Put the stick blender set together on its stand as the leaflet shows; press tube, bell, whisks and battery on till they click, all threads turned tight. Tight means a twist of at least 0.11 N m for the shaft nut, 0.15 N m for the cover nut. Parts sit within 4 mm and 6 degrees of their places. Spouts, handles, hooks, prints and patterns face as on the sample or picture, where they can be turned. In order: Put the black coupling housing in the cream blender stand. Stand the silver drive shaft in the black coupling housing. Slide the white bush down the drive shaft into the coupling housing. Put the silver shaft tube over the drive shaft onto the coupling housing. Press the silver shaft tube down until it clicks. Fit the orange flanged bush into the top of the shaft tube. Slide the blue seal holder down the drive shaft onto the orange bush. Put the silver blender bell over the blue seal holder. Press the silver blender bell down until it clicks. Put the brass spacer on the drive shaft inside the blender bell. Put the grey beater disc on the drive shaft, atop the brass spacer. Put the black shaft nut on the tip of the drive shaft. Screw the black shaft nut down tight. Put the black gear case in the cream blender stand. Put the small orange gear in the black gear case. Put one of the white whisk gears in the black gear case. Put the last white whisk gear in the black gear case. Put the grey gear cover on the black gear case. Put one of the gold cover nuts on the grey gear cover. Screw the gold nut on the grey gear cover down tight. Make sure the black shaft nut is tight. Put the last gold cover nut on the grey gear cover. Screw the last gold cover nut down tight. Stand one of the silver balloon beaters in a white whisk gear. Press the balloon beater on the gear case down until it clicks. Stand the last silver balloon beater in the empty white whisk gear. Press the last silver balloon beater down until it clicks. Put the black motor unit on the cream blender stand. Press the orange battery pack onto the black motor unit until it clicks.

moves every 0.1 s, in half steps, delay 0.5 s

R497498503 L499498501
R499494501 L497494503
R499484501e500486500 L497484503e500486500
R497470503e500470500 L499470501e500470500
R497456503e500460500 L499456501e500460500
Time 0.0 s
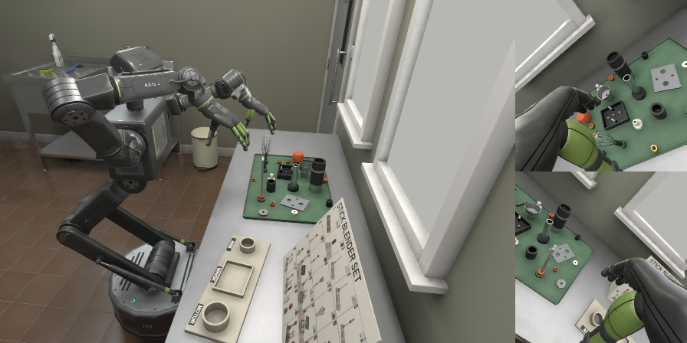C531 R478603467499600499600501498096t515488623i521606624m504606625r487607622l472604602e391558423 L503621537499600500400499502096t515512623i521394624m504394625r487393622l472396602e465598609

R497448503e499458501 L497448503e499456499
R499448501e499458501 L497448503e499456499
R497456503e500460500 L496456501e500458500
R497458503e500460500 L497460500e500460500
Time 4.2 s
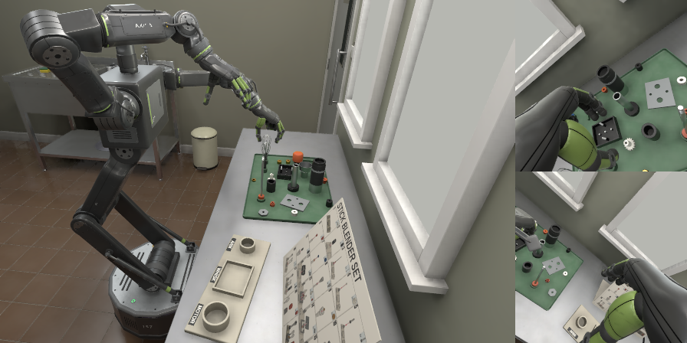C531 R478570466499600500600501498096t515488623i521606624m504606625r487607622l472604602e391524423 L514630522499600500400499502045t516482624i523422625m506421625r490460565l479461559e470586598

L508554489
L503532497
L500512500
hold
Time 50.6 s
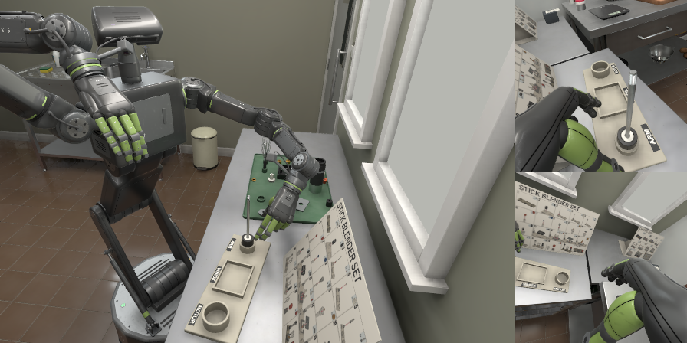C531 R432570392499600500577501436096t515488623i521606624m504606625r487607622l472604602e336524411 L505651427453587510520499598096t515511623i521395625m505402626r490460566l479461559e512603516

L520486542499498493500t500485501i500514501m500511500e514486545
L531484568497498489500t500488500i500512500m500512500e520480568
L540482588496498487500t500487500i500511500m500512500
L541484597497500486500t500486500i500511500m500512500
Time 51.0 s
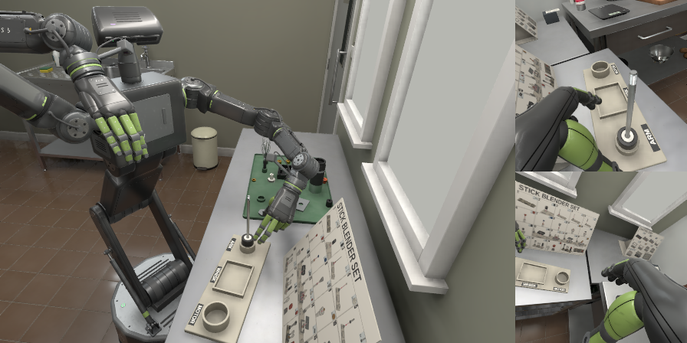C531 R432570392499600500577501436096t515488623i521606624m504606625r487607622l472604602e336524411 L505651427453587510520499598096t515510624i524396625m506396626r490460566l479461559e512603516

L540486596497500486500t500489500i500511500m500512500
L537486596497500486500t500497500i500510500m500511500
L536486595497500486500t500498500i500505500m500505500e495480585
L534486596499500487500t500502500i500501500
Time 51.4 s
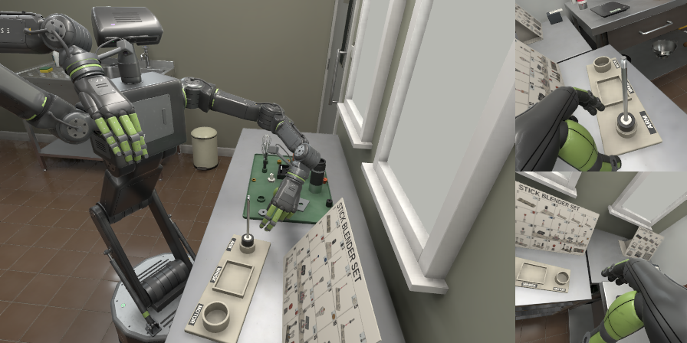C531 R432570392499600500577501436096t515488623i521606624m504606625r487607622l472604602e336524411 L512648440459591508519500598064t515491624i523412626m506411625r490460566l479461559e515600531

L534486596499500487500t500496500i500502500m500501500r500500499l500500499
L533486597497500486500t500498500m500502500r500500501l500500501
L531486599497500486500t500496499i500503499r500500499l500500499
L530484597497502486500t500499500i500501500r500500501l500500501
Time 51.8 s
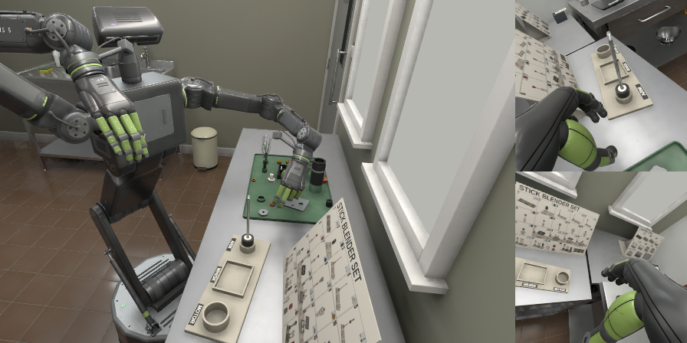C531 R432570392499600500577501436096t515488623i521606624m504606625r487607622l472604602e336524411 L521645461470595505518500598043t515482624i523425626m506425625r490460566l479461559e515597551

L530486597500502486500
L527488597500500486500t500501500
L527488597497500486500
L526490593497500486500
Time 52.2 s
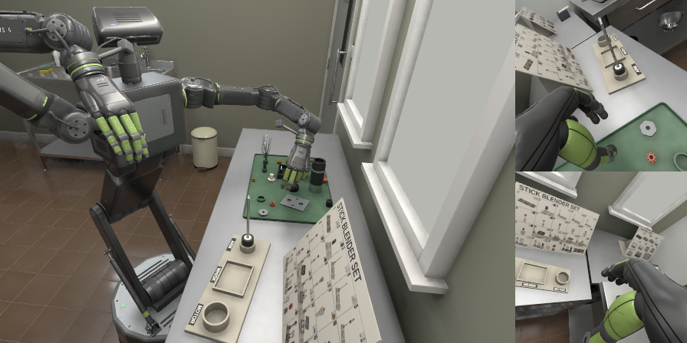C531 R432570392499600500577501436096t515488623i521606624m504606625r487607622l472604602e336524411 L530643482480598503518501598038t515480624i523427625m506426625r490460566l479461559e510594569

L523494582497500489500
L516502561500500492500
L509508540500500494500
L503506517
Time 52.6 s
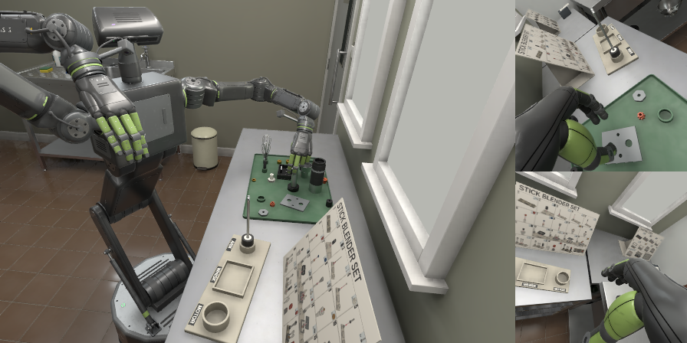C531 R432570392499600500577501436096t515488623i521606624m504606625r487607622l472604602e336524411 L537641504491600501519500598038t515480624i523427626m506426625r490460566l478461560e502589584

hold
hold
hold
hold
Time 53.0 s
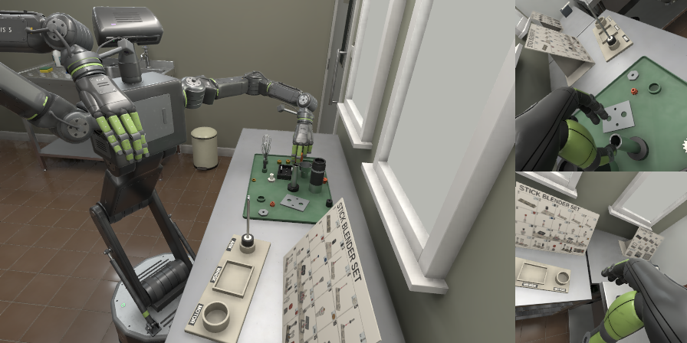C531 R432569392499600500577501436096t515488623i521606624m504606625r487607622l472604602e336524411 L541641517498600500519501598038t515480624i523427626m506426625r490460566l478461560e496587592

hold
hold
L496496499
hold
L497498497
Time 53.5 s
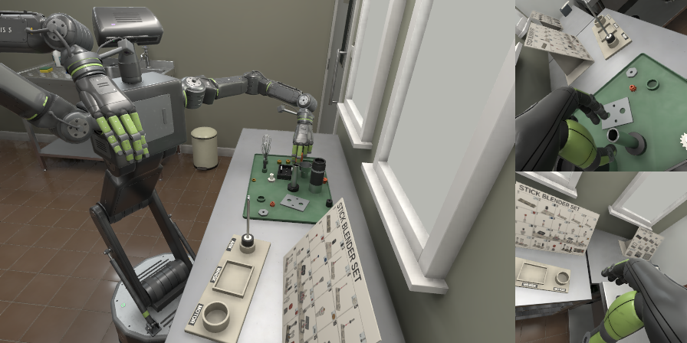C531 R432570392499600500577501436096t515488623i521606624m504606625r487607622l472604602e336524411 L542641518498600500519501598038t515480624i523427626m506426625r490460566l478461560e496587592

hold
L497498500
L497504500
L499516499500502497500
L499526499
L499526499
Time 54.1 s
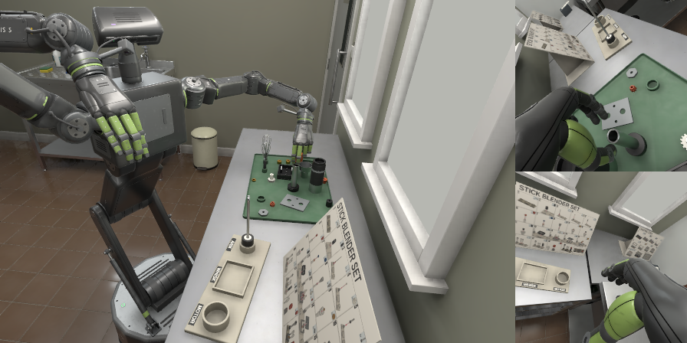C531 R432570392499600500577501436096t515488623i521606624m504606625r487607622l472604602e336524411 L541641518498600500519501598038t515480624i523427626m506426625r490460566l478461560e496587592

L497522500
L497518500
L497512500
hold
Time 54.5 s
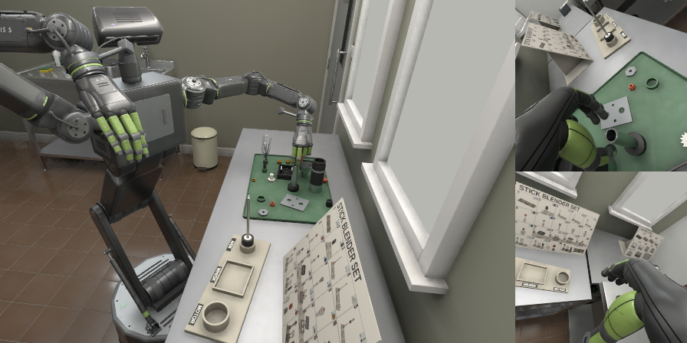C531 R432570392499600500577501436096t515488623i521606624m504606625r487607622l472604602e336524411 L542645517499600500520500598038t515480624i523427626m506426625r490460566l478461560e496587591

hold
Lt500495500i500507500m501506500
Lt500489500i500513500m501512500
Lt500489500i500513500m500512500
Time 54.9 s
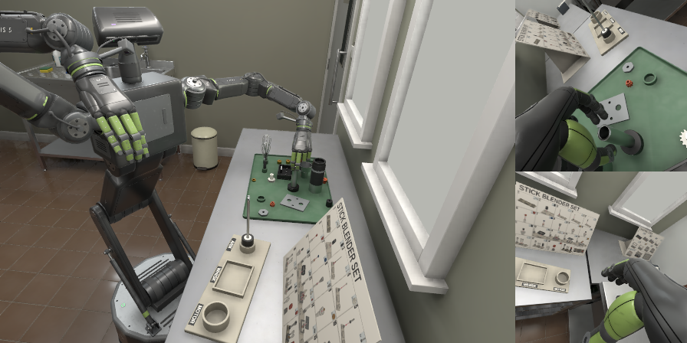C531 R432570392499600500577501436096t515488623i521606624m504606625r487607622l472604602e336524411 L541649517499600500520500598038t515480624i523427626m506426625r490460566l478461560e497588591

Lt500490501i500507500m500505500
Lt500501500i500502499
Lt501497499i500503499m500501499r500500499l500500499
Lt501493497i499506498m500505498r500500497l501500497
Lt501491497
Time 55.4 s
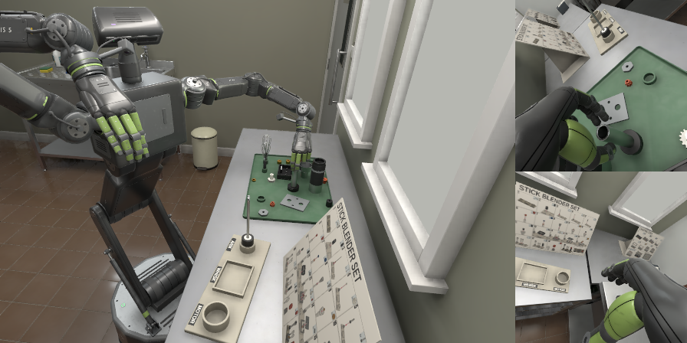C531 R432570392499600500577501436096t515488623i521606624m504606625r487607622l472604602e336524411 L541650517499600500520500598023t515473624i524436626m507434625r490460566l478461560e497588591

Lt501490497i499507498m499506498r500500497l501499497
Lr500500497l501500497
Ll500500498
Lt501490498m500504499r500500497l500500498
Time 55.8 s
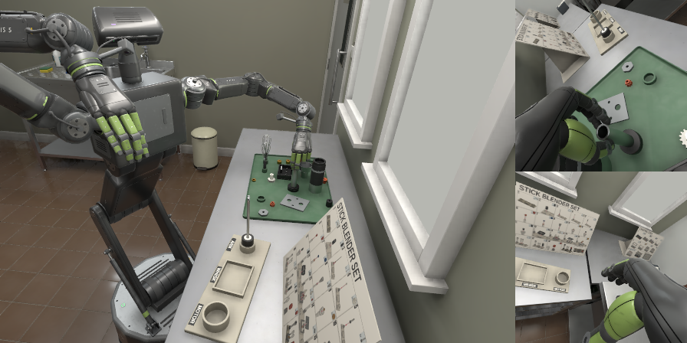C531 R432570392499600500577501436096t515488623i521606624m504606625r487607622l472604602e336524411 L541649517499600500520500598019t515472625i524439626m507437625r490460566l478461559e497588591

hold
L499494499r500500497l500499498
L499478499
L496458496
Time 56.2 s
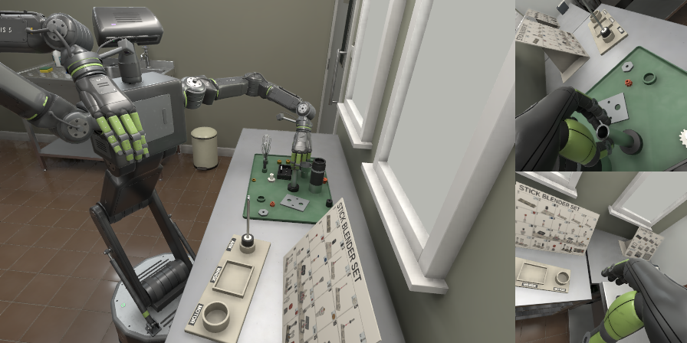C531 R432570392499600500577501436096t515488623i521606624m504606625r487607622l472604602e336524411 L541650517499600500520500598017t515471624i524440626m506439625r491460561l479461555e497588591

L490444479r499499498l500499498
L483438455
L474440432e523498477
L467442417r500498499l500499499e528498466
L466444410e532500459
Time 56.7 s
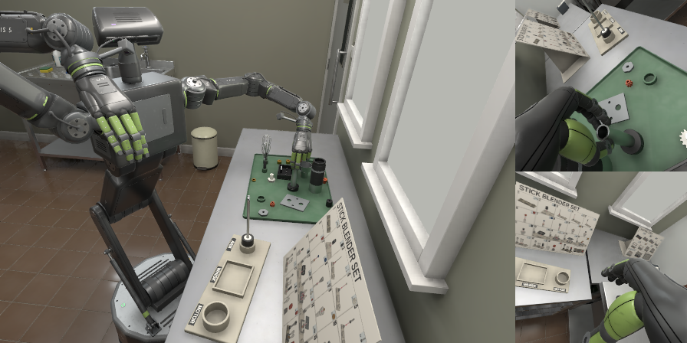C531 R432570392499600500577501436096t515488623i521606624m504606625r487607622l472604602e336524411 L542647517499600500520500598017t515471624i524440626m506439625r491460558l479460553e496587591

L463446410
L460444412
L459444414
L459444414
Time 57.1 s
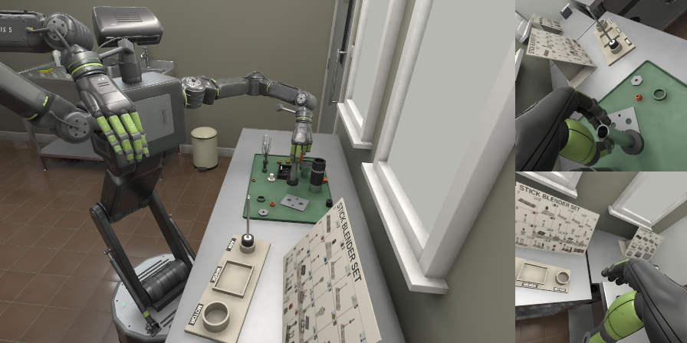C531 R432569392499600500577501436096t515488623i521606624m504606625r487607622l472604602e336524411 L538635506500600500520500598017t515471624i524440626m506439625r490459557l478459551e500587587

L457444415
L456444417e529480431
L453444417500498500500
L452442418
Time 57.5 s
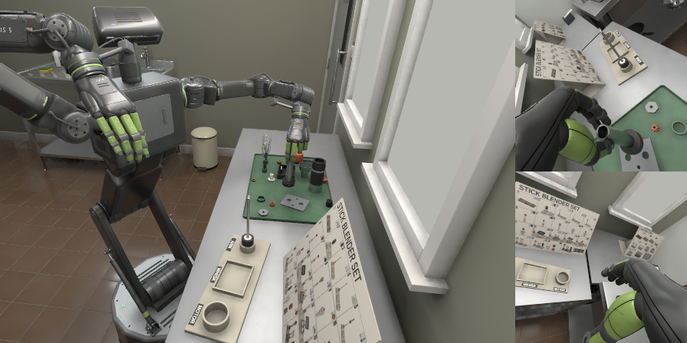C531 R432570392499600500577501436096t515488623i521606624m504606625r487607622l472604602e336524411 L530623487500600500520500598017t515471624i524440626m506439625r490458556l478458551e508587575

L450444420
L450444420
L449446421e505464418
L446450421e500462415
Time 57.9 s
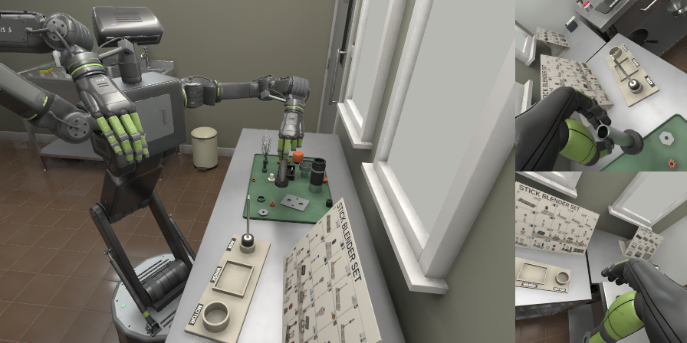C531 R432570392499600500577501436096t515488623i521606624m504606625r487607622l472604602e336524411 L521612468500600501519500598017t515471624i524440626m506439625r490458556l478458551e514583559

L443454421e494466415
L443464424e488470418
L447476431e486476427
L463498455e490490453
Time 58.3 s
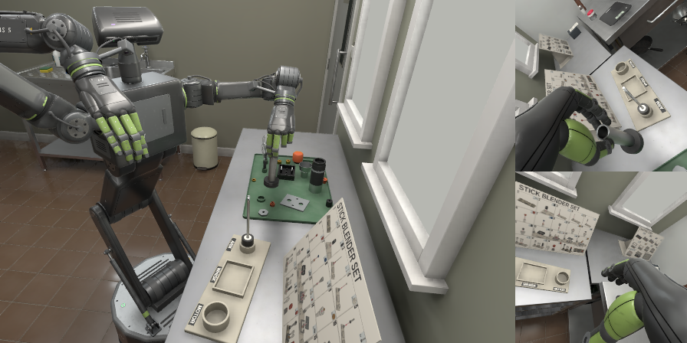C531 R432570392499600500577501436096t515488623i521606624m504606625r487607622l472604602e336524411 L511600450500600501519499598017t515471624i524440626m506439625r490458556l478458551e517577541

L479516479
L493516496
hold
hold
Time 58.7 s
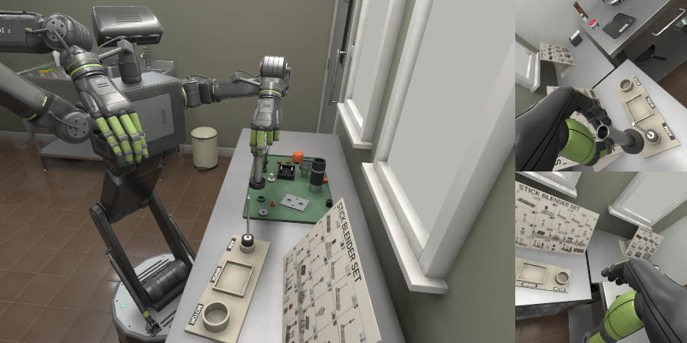C531 R432570392499600500577501436096t515488623i521606624m504606625r487607622l472604602e336524411 L499592433500600501519499598017t515471624i524440626m506439625r490458556l478458551e515570523

hold
L497498503
hold
L499500504499500499500
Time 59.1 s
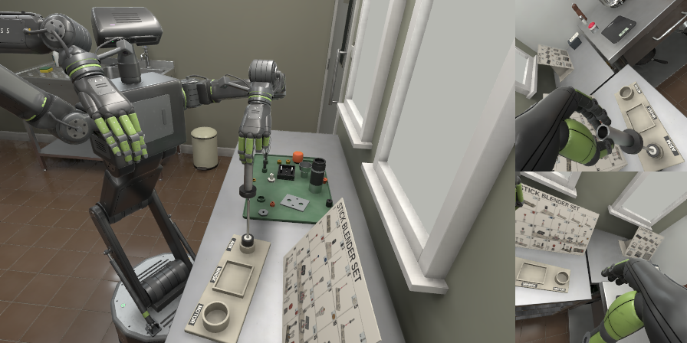C531 R432570392499600500577501436096t515488623i521606624m504606625r487607622l472604602e336524411 L495594428500600501519499598017t515471624i524440626m506439625r490458556l478458551e514571521

L499504507499500496500
L500516508
L500534506
L500554503
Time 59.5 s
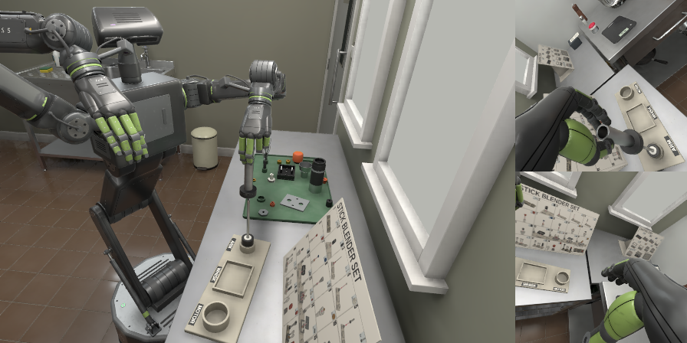C531 R432570392499600500577501436096t515488623i521606624m504606625r487607622l472604602e336524411 L494594428500600501519499598017t515471624i524440626m506439625r490458556l478458551e515571521

L499568501
L500576503
L499580504
L499578504e503532508
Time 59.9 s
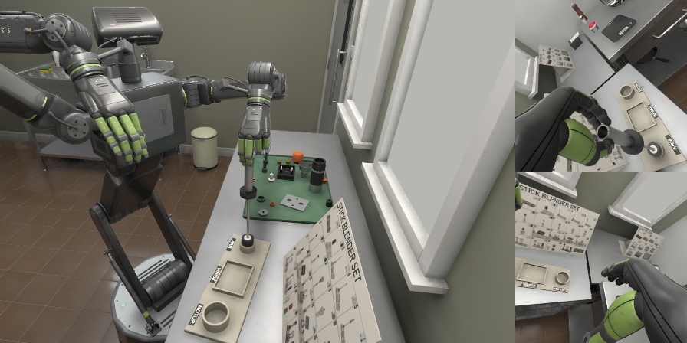C531 R432570392499600500577501436096t515488623i521606624m504606625r487607622l472604602e336524411 L495597428502600500519500598017t515471624i524440626m506439625r490458556l478458551e515573522

L500576503t502489497r500499500
L500568503
L499558501
L499540501
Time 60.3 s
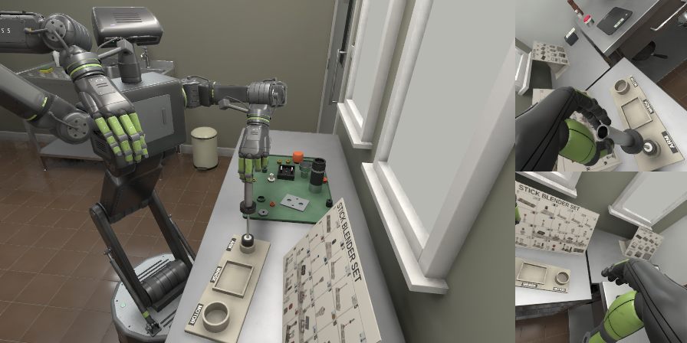C531 R432570391499600500577501436096t515488623i521606624m504606625r487607622l472604602e336524411 L495613428501600500519500598017t515471624i524440626m506439625r490458556l478458551e516582524

L499524501
L500510503
L500502503
hold
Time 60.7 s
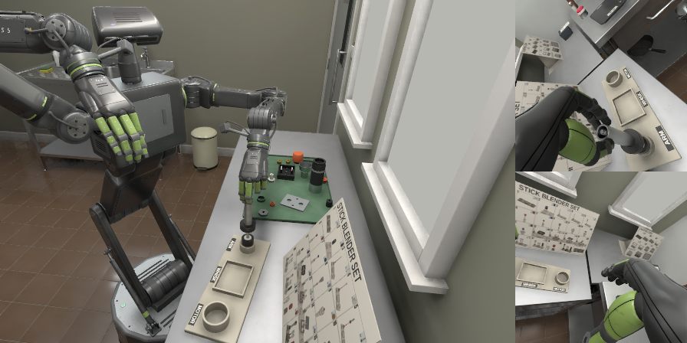C531 R432570392499600500577501436096t515488623i521606624m504606625r487607622l472604602e336524411 L494630429501600500519500598017t515471624i524440626m506438625r490457556l478458551e516589526

hold
hold
hold
hold
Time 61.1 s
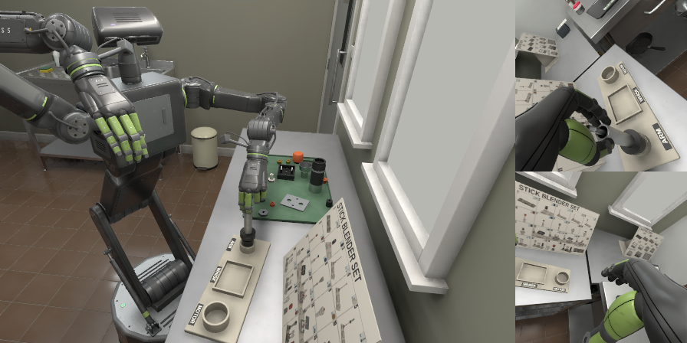C531 R432570392499600500577501436096t515488623i521606624m504606625r487607622l472604602e336524411 L495635429501600500519500598017t515471624i524440626m506438625r490457556l478458551e516591526

L499496504
hold
hold
hold
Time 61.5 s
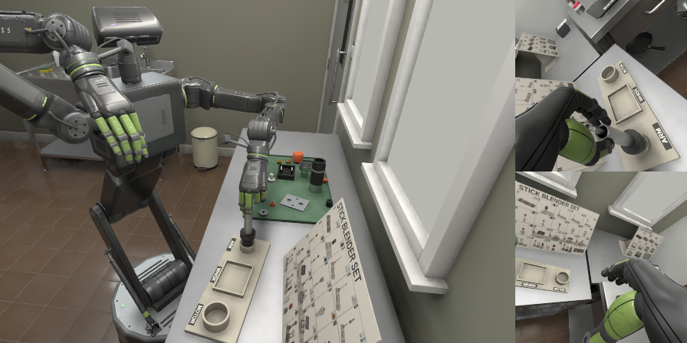C531 R432570392499600500577501436096t515488623i521606624m504606625r487607622l472604602e336524411 L495635429501600500519500598017t515471624i524440626m506438625r490457556l478458551e516591526

L500500503499500499500
L499502501
L499506501
L499508501
L499510501
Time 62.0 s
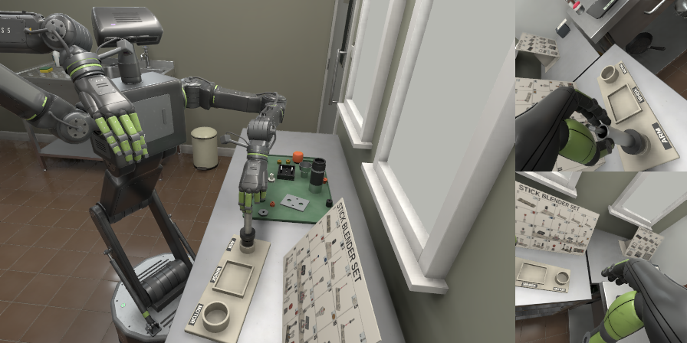C531 R432570392499600500577501436096t515488623i521606624m504606625r487607622l472604602e336524411 L494635429501600500519500598017t515471624i524440626m506438625r490457556l478458551e516591526

L499510501
L500510503
L500508503
L500504503
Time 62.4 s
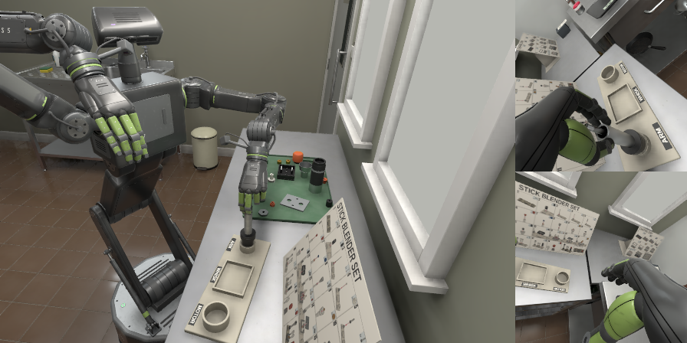C531 R432570392499600500577501436096t515488623i521606624m504606625r487607622l472604602e336524411 L494636429502600499519500598017t515471624i524440626m506438625r490457556l478458551e516592526

hold
hold
Lt501491498m500503499
L500498503t501494499i499504499m500502499
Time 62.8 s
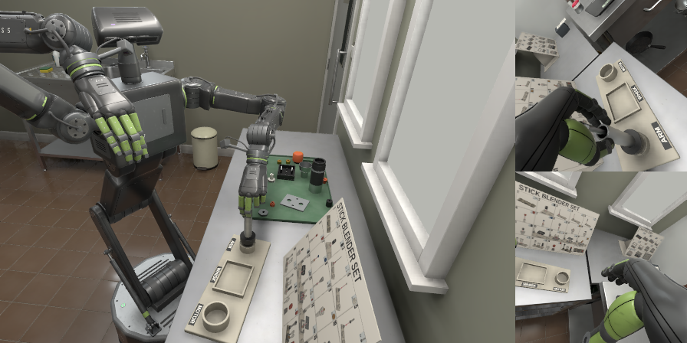C531 R432570392499600500577501436096t515488623i521606624m504606625r487607622l472604602e336524411 L495639429502600499519500598017t515471624i524440626m506438625r490457556l478458551e516593526

Lt500498500i500501500m500501500
Lt500501500i500499500m500499500
Lt500503500i500497500m500497500
Lt500505500i500495500m500495500
Li500492500m500494500r500502503l500502504
Lt500501500i500495500r500503504l500501503
Lr500501505l501502506
L499496501r500501503
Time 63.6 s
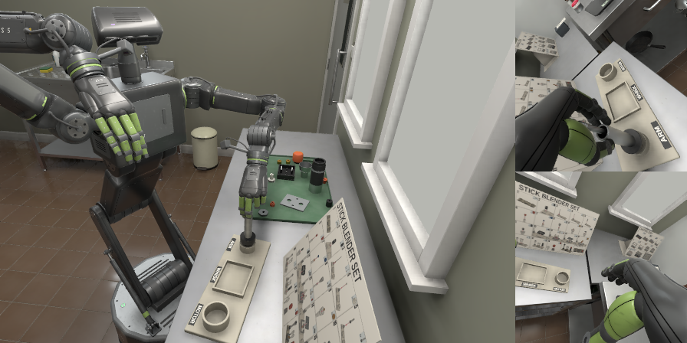C531 R432570392499600500577501436096t515488623i521606624m504606625r487607622l472604602e336524411 L495639429502600499519500598020t515473625i524438626m506438626r490457556l478458551e516593526

L500486503t500499500l500500503
L499476504500500503500r500500502l500500502
L499474504501500504500r500500502l500500502
L500476503501500504500
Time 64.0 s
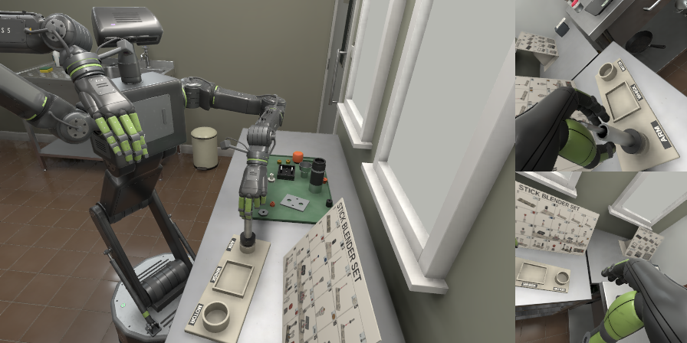C531 R432570392499600500577501436096t515488623i521606624m504606625r487607622l472604602e336524411 L495639429502600499519500598030t515476625i524431626m506431625r490459559l478459554e516593526

Lr500500502
Lr500500502
L499498504r500500502l501501501
Lt500494500i499507500m500505500
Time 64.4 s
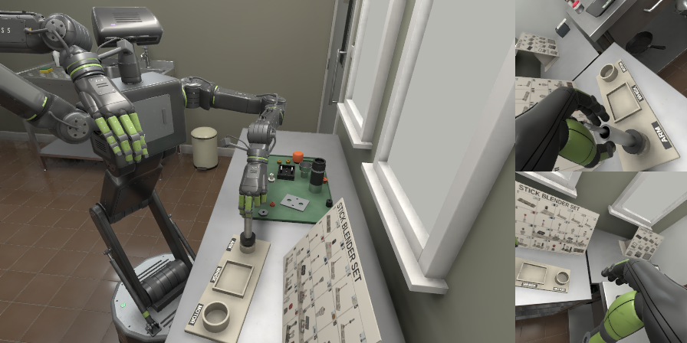C531 R432570392499600500577501436096t515488623i521606624m504606625r487607622l472604602e336524411 L494636429500600500519500598029t515475625i524431626m506431625r490459562l478460558e516592526

hold
L499498501t500494500i500507500m500505500
Lt500495500i500505500m500506500
Lt500498499i500503499m500502499
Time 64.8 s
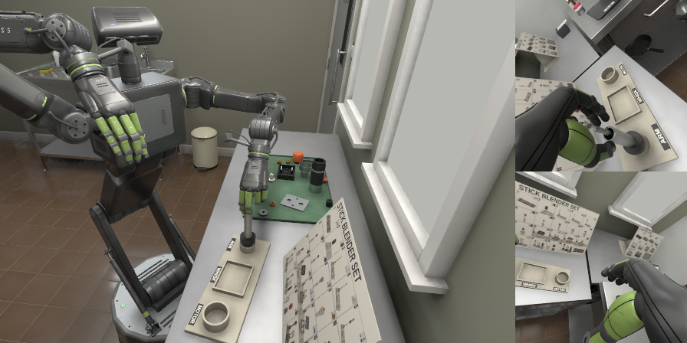C531 R432570392499600500577501436096t515488623i521606624m504606625r487607622l472604602e336524411 L495634429499600500519500598029t515475625i524431626m506431625r490460565l479461559e516591526

Lt500495499i500504499m500503499r500500498l500499498
L500502503t500498499i500502499r499500500l500500499
L500508503t500497500m500502500r500500498l500500498
L500512503t500498500r500500498l500500498
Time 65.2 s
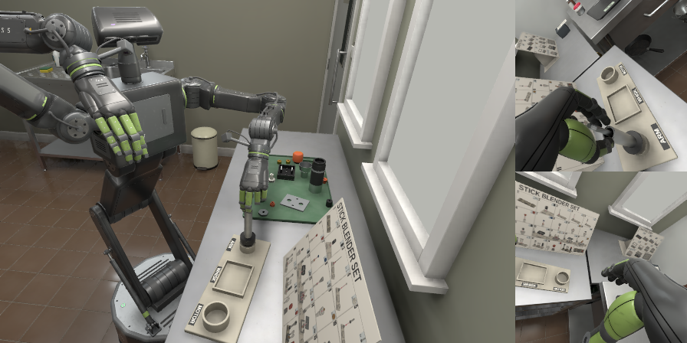C531 R432570392499600500577501436096t515488623i521606624m504606625r487607622l472604602e336524411 L495634429499600500519500598015t515468625i524439626m506437626r490460566l479461560e516591526

L499514501r500500497
L500516503t500502500i500498500m500499501r500500502l500500502
L499522504t500502501i500498501r500500502l500500502
L500528506
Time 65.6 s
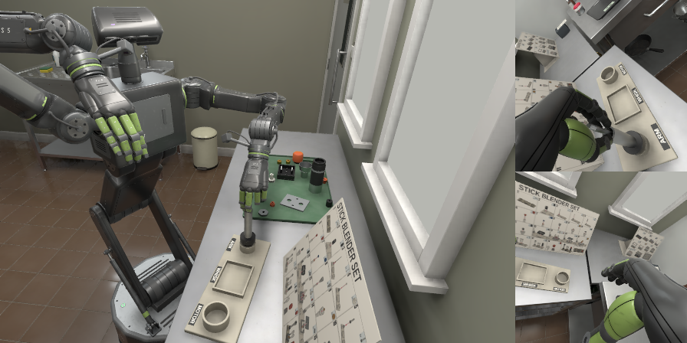C531 R432570392499600500577501436096t515488623i521606624m504606625r487607622l472604602e336524411 L495635429499600500519500598008t515465624i524443625m506440625r490460565l479461559e516592526

L500534506t500499500r500500501
L501536504t500498499i500502499m500499501r500500499l500500499
Lr500499498l500500498
Lr500500497l501500497
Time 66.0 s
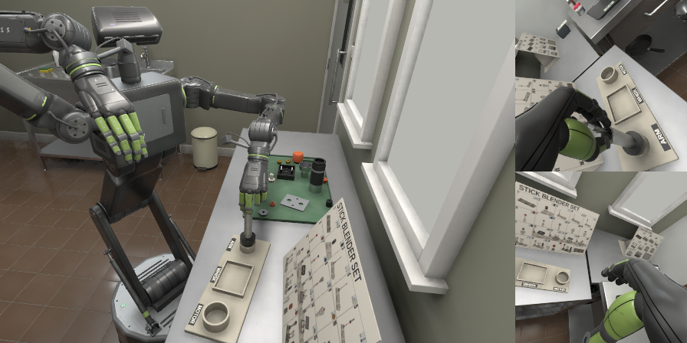C531 R432570392499600500577501436096t515488623i521606624m504606625r487607622l472604602e336524411 L494636429499600499519501598008t515464624i524441625m506442624r490460565l479461559e516593526

Lr500500497
hold
L500536506
L500542506r500499499l500499499e499512501
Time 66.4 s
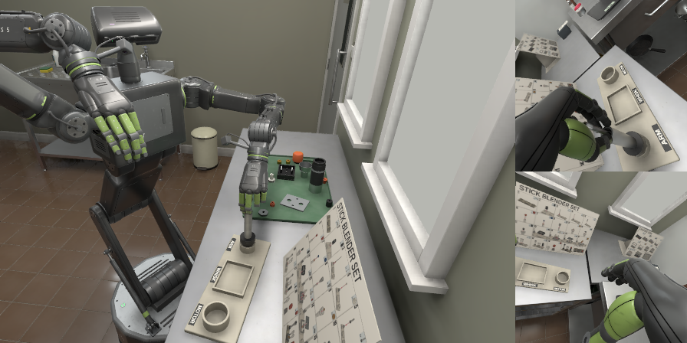C531 R431569392499600500577500436096t515488623i521606624m504606625r487607622l472604602e336524411 L494636429500600498519502598007t515464623i524442625m506442623r490459564l478461558e516593526

L503546506e499512501
L503550506
L501552504
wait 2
L503538506
